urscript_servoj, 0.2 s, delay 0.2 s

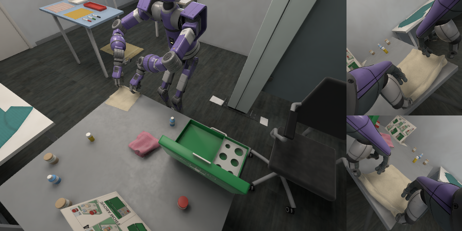R joints 66 52 -70 107 37 -47 34, 485 -153 801, 0 0 -100, 88 47 0, 45, tips 15 17 124, 23 77 126, 6 76 125, -10 40 66. L joints 97 18 -114 106 27 -77 109, 448 -13 797, 0 0 -100, -100 -1 0, 44, tips 15 -17 124, 24 -76 126, 6 -76 125, -10 -40 66. Torso joints 448. Base. Camera 956 794 1648, -47 -39 -79, -65 76 1
servoj([1.1568, 0.9152, -1.2261, 1.8708, 0.6510, -0.8242, 0.5991]) # right
rq_move(136) # right
set_thumb([0.015, 0.017, 0.124]) # right
set_index([0.023, 0.077, 0.126]) # right
set_middle([0.006, 0.076, 0.125]) # right
set_ring([-0.010, 0.040, 0.066]) # right
servoj([1.6941, 0.3160, -1.9915, 1.8519, 0.4648, -1.3360, 1.9063]) # left
rq_move(137) # left
set_thumb([0.015, -0.017, 0.124]) # left
set_index([0.024, -0.076, 0.126]) # left
set_middle([0.006, -0.076, 0.125]) # left
set_ring([-0.010, -0.040, 0.066]) # left
set_torso([0.448])
set_base([0.000, 0.000, 0.0000])

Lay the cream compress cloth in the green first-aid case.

servoj([1.1635, 0.9216, -1.2447, 1.8534, 0.6924, -0.7809, 0.5281]) # right
rq_move(137) # right
set_thumb([0.015, 0.016, 0.124]) # right
set_index([0.024, 0.077, 0.126]) # right
servoj([1.6905, 0.3140, -1.9920, 1.8515, 0.4603, -1.3383, 1.9093]) # left
set_index([0.023, -0.076, 0.126]) # left
